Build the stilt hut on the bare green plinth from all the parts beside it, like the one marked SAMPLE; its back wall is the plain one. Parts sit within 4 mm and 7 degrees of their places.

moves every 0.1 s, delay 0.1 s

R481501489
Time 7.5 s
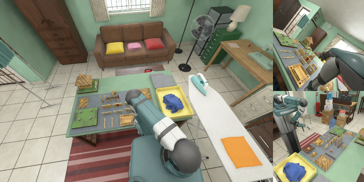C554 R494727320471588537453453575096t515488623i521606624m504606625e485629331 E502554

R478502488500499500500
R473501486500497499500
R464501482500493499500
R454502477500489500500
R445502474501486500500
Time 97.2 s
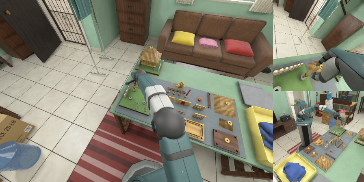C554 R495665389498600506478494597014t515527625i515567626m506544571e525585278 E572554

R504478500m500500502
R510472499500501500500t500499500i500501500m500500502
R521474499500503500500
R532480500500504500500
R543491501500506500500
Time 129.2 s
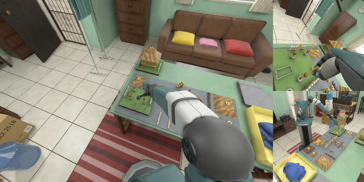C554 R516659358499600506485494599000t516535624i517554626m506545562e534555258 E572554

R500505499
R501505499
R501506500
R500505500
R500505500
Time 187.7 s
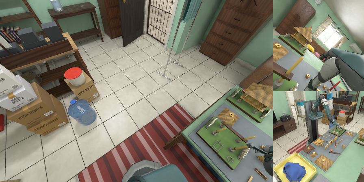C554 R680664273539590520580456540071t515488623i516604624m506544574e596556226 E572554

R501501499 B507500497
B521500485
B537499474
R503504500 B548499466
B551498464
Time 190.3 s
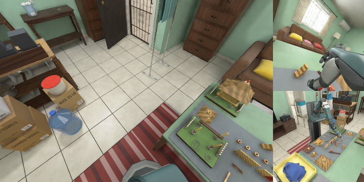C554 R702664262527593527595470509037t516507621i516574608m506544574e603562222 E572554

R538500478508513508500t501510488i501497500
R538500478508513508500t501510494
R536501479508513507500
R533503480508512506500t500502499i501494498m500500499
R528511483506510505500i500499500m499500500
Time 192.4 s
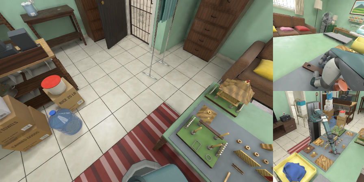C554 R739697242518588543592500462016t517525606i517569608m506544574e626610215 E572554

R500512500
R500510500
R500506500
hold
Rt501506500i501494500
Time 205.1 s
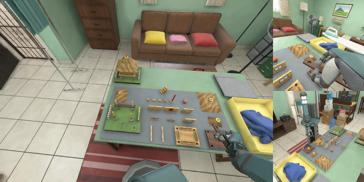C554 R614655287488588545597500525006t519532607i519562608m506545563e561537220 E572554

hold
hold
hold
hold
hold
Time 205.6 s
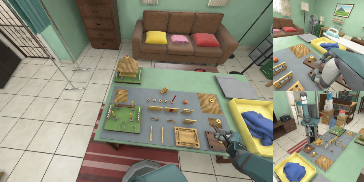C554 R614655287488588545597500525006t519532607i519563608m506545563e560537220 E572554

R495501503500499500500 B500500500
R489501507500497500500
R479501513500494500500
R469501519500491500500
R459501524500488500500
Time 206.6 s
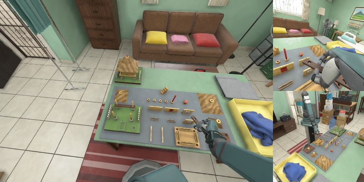C554 R584655303476589539585500553006t519532607i519562608m506545563e553536223 E572554

R445500523500485501500
R444501522500485501500
R443501520500485501500
R443501519500486501500
R443500517500486501500
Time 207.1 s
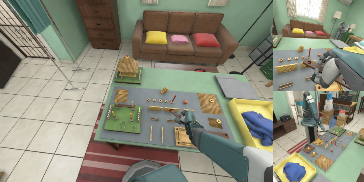C554 R560655312467589532570501571006t519532607i519562608m506545563e548537226 E572554

R442500516500486501500
R442500514500486501500
R441501512500486501500
R441500511500486501500
R441500510500487501500
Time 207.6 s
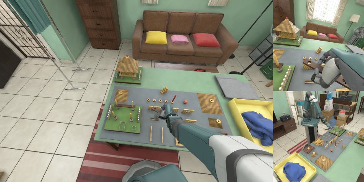C554 R533654319460589522551501586006t519532607i519562608m506545563e542538231 E572554

R441501508500487501500
R441500507500487500500
R441500505500487500500
R441500503500488501500
R441501501500489501500
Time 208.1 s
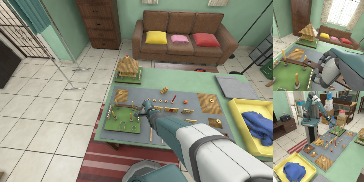C554 R504654323457589512530502595006t519532607i519562608m506545563e534540236 E572554

R441501500500489501500
R443501499500489500500
R448501498500490500500
R459508497500493500500
R471514497500495501500
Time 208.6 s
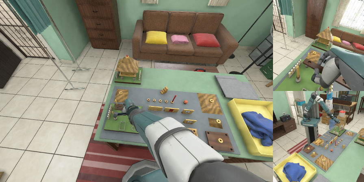C554 R474654323455589503510502599006t519532607i519562608m506545563e523545240 E572554

R484516498
R493514499
R498509499
R500505499
hold
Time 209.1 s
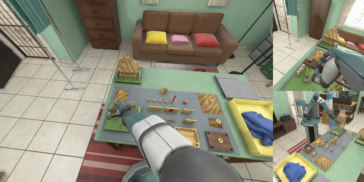C554 R469660323455589501507502600006t519532607i519562608m506545563e520548244 E572554

hold
R500501500
R500502500
R500504500501499500500
R501505500
R501506500501500500500
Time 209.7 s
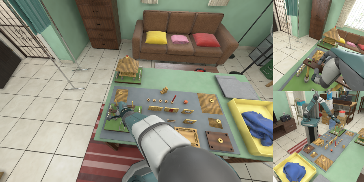C554 R469662323455589502507501600006t519532607i519562608m506545563e519548244 E572554

R501507500
R500507500t503518490i503482488
R500507500
R500507500
R500506500
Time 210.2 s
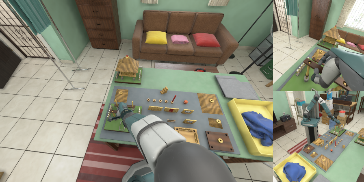C554 R469664323454589502507501600007t520532607i518562608m506545563e519549246 E572554

R500505500
hold
hold
hold
R501497499
R501493499
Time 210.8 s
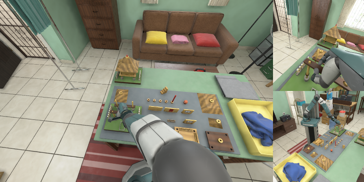C554 R469666323454589502507501600007t520532607i518562608m506545563e518550247 E572554

R500491500
R500491500
hold
R501498500
hold
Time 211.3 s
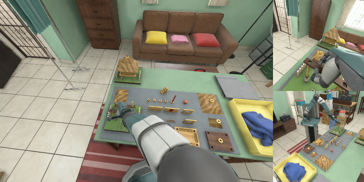C554 R469662323454589502507501600006t521532607i518562608m506545563e519548245 E572554

hold
hold
R500499500t500519490i504483489
R500497500
R500497500
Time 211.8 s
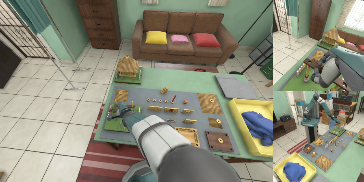C554 R469661323454589502507501600006t521532607i518562608m506545563e519548244 E572554

hold
hold
hold
B504500505
B516500518
B528501533
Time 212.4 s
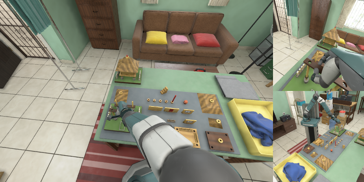C554 R469660323455589502507501600006t520532607i518562608m506545563e520548244 E571554

R502501500 B533501538
R500501499 B525501529
R498501499
hold
hold
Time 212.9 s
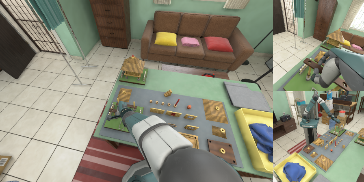C554 R468660322454589502507501600006t520532607i518562608m506545563e519548243 E571554

R501501500t499519489
hold
hold
hold
hold
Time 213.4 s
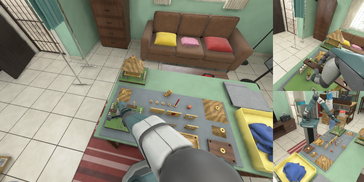C554 R469660323454589502507501600007t520532607i518562608m506545563e520548244 E572554

R502501502
R503501504500501500500
R503501505
R503501504500501500500
hold
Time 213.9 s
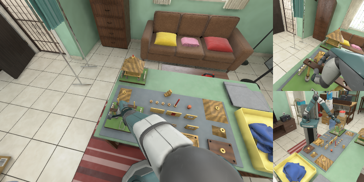C554 R470660324454589503508501600007t520532607i518562608m506545563e520548244 E572554

R501501501
R501501501
hold
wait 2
R500501500500501501500
R500502500
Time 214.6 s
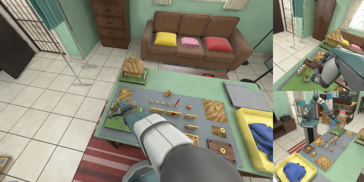C554 R470660325455589503508501600007t520532607i518562608m506545563e520548245 E572554

hold
R500503500500501501500
R500503500
R500503500499501501500
R500503500499501501500
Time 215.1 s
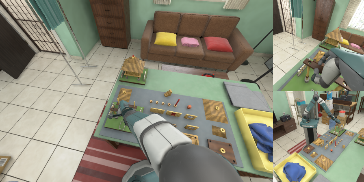C554 R470661325453588504510501599007t520532607i518562608m506545563e520548245 E572554

R500505501
R501506500
R501506500
R500506500t499519489
R500506500
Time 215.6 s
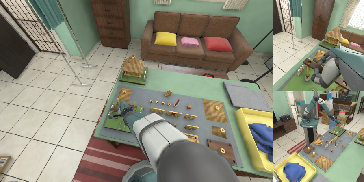C554 R470663325452588503511502599007t520532607i518562608m506545563e519549246 E572554

R500506500
R500505500
R500504500
hold
hold
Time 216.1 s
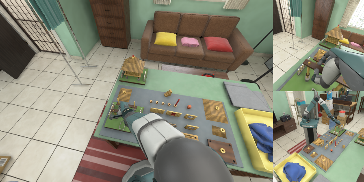C554 R470665325452588503511502599007t519532607i518562608m506545563e519551248 E572554

hold
R500497500
R500493500
R500491500
R501492499
R500495500
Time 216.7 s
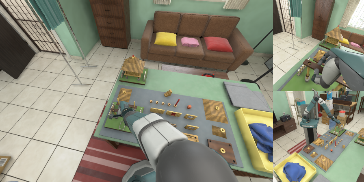C554 R470663325452588503511502599007t518532607i518562608m506545563e519549246 E572554

R500498500
R500500500
hold
hold
R500500500499501501500
R500500500498502501500
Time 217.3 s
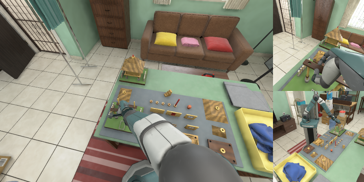C554 R470661325452588503511502599007t518532607i518562608m506545563e520549245 E572554

R499499500497503501500
R499499499496503502500
R499499499497503502500
R500500500498502501500
R500500500
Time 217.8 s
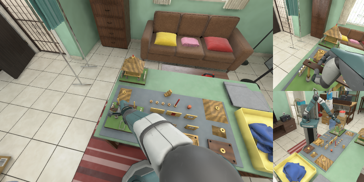C554 R470660325450587501516507599007t518532607i518562608m506545563e520548245 E572554

R500501500499501500500
hold
hold
hold
R500502500
R500503500
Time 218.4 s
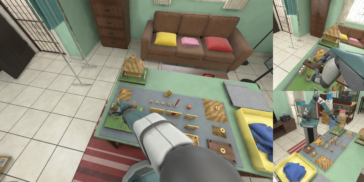C554 R470660325450586501517509598007t518532607i518562608m506545563e520548245 E572554

R500505499499500500500
R500506499t500519488i504482489
R500507500
R500507500
R501507500
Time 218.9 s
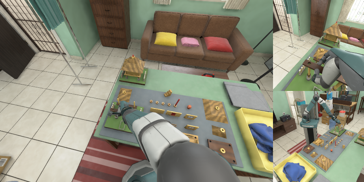C554 R470663325450587500517510598007t517532607i518562608m506545563e519549246 E572554

R501506500
R500505500
R500505500
hold
hold
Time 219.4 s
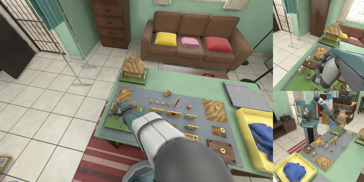C554 R470665325450587500517510598007t517532607i518562608m506545563e519550247 E572554

hold
R500497500
R500493500
R500491500
R500492500
R500494500
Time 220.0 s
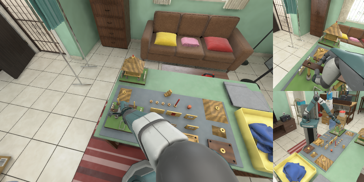C554 R470663325450587500517510598007t517532607i518562608m506545563e519549246 E572554

hold
hold
hold
R500500500
R500497500
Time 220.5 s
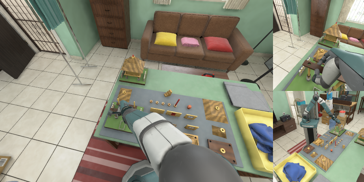C554 R470661325450587500517510598007t517532607i518562608m506545563e520548245 E572554

R500495500
hold
R500499500
hold
hold
B499500500
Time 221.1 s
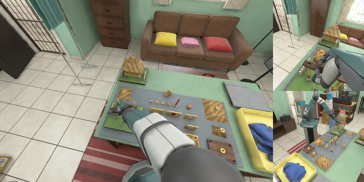C554 R470659325450587500517510598007t517532607i518562608m506545563e520548244 E572554

B490500500
B477500500
B467500503
B469499508
R501501500 B481499508
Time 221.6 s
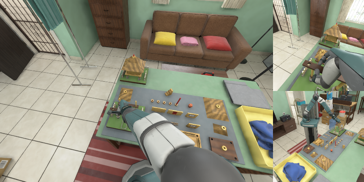C554 R469659325450587500517510598007t517532607i518562608m506545563e520548244 E571554

hold
hold
hold
hold
hold
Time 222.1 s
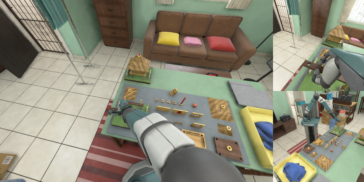C554 R470659325450587500517510598007t517532607i518562608m506545563e520548244 E571554

hold
hold
hold
R505501501500501500500 B500500500
R512501503501502500500
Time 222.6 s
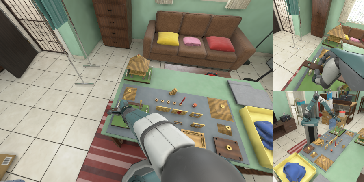C554 R470659325450587500517510598007t517532607i518562608m506545563e520548244 E572554

R521502506501503500500
R527503508501504499500
R524503507501504499500
R516502505501503500500
R509501503
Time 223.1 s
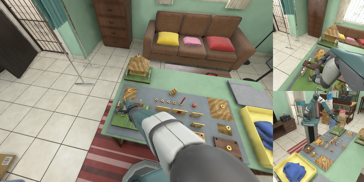C554 R479660328451587504522508597007t517532607i518562608m506545563e524547245 E572554

hold
hold
R501501500
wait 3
R500502500
R500504500501500500500
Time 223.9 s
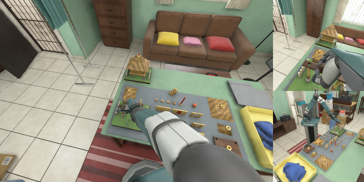C554 R482660329451587505524508597007t517532607i518562608m506545563e524547245 E572554

R500505500
R500505500
R500505500
R500506500
R500506500
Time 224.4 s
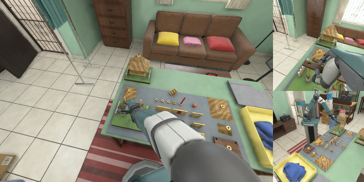C554 R482662329451587506524507597007t517532607i518562608m506545563e524548247 E572554

R500506500
R500506499
R501506499
R500505500
R500504500
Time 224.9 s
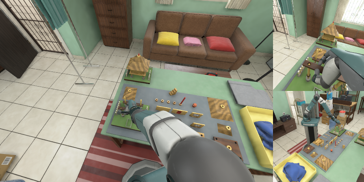C554 R482664329451587506524507597007t517532607i518562608m506545563e523549248 E572554

hold
hold
hold
R500507500
R500513500
R500520500
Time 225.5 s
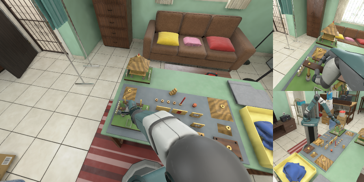C554 R482666329451587506524507597007t517532607i518562608m506545563e523550249 E572554

R500525500
R501528500
R500527500
R500522500
R500516500
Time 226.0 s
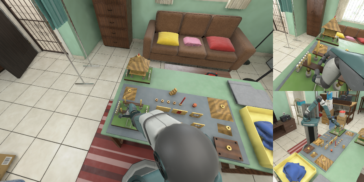C554 R482678329451587506524507597007t517532607i518562608m506545563e520557256 E572554

R501510500
R501506500t502515491i503486492
Rt501505498i501495498
R500502500t500499500i500501500
Rt499496500i499503500
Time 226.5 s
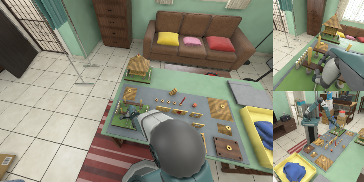C554 R482682329451587506524507597007t517532607i518562608m506545563e519560259 E572554

Rt499494500i499505500
Rt499492501i499506499m500499505
Rt500496500m500499506
Rm500500506
R500500499m500500506
